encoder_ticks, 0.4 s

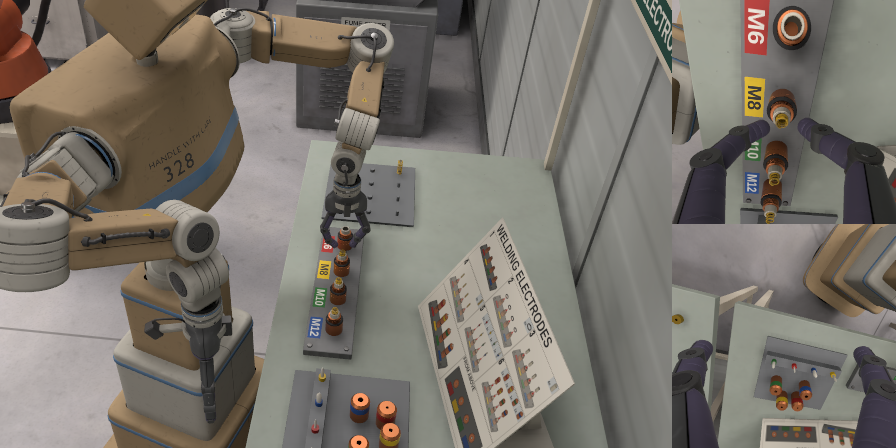R joints 131 51 -130 126 -70 15 39, 318 -344 274, 0 0 -100, -50 87 0, 126, tips 0 -74 146, 0 74 147. L joints 86 30 -112 110 -66 -12 15, 327 210 108, 2 -4 -100, 89 45 0, 25, tips 0 21 147, 0 -21 147. Torso joints 656. Base. Camera 758 -942 1245, -27 70 -66, 92 39 4
3536,2627,563,3477,1252,2224,2488,126,0,-74,146,0,74,147,3028,2388,771,3305,1297,1909,2220,25,0,21,147,0,-21,147,656,0,0,2048

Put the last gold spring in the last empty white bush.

3539,2627,564,3476,1250,2227,2488,126,0,-74,146,0,74,147,3086,2566,733,3352,1313,1941,2083,26,0,21,147,0,-21,147,655,0,0,2048
